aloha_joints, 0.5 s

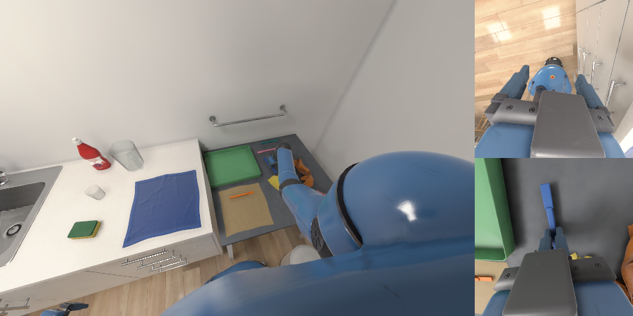R joints 33 34 47 9 -69 -38, 588 -510 809, 25 1 -97, 4 -100 0, 11. L joints 60 -1 110 0 -109 -2, 252 515 877, 0 0 -100, 85 -53 0, 94. Torso joints 730. Base. Head -25 50. Camera 101 -33 1651, 58 -27 -77, -42 -91 0
[1.051, -0.011, 1.920, 0.000, -1.908, -0.040, 1.00, 0.580, 0.592, 0.818, 0.152, -1.206, -0.663, 0.12, 0.730, 0.000, 0.000, 0.000, -0.435, 0.871]

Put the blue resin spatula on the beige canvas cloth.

[1.051, -0.011, 1.920, -0.001, -1.908, -0.039, 1.00, 0.584, 0.405, 1.316, 0.204, -1.533, -0.824, 0.09, 0.730, 0.000, 0.000, 0.000, -0.432, 0.873]
